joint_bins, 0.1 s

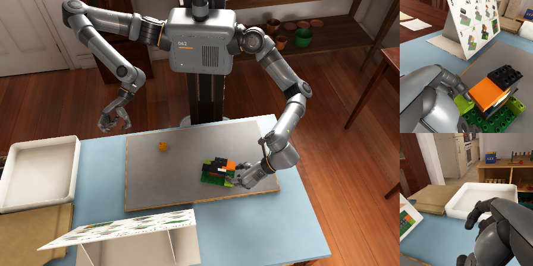R joints 118 100 -118 139 -134 75 -24, 497 -280 161, 64 21 -74, 31 -95 0, 26, tips 18 17 108, 27 75 109, 6 44 75, -13 40 66. L joints 29 51 -19 95 95 -72 14, 575 184 51, -40 -57 -72, -88 45 13, 26, tips 17 -17 124, 26 -75 125, 6 -44 74, -13 -40 67. Torso joints 561. Base. Camera 1116 147 1029, -59 -10 -80, -12 99 -3

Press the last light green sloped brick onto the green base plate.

128 129 128 129 128 128 128 70 128 128 128 128 128 128 128 128 128 128 128 128 129 129 129 131 129 127 131 73 128 128 128 128 128 128 128 128 128 128 128 128 128 128 128 128
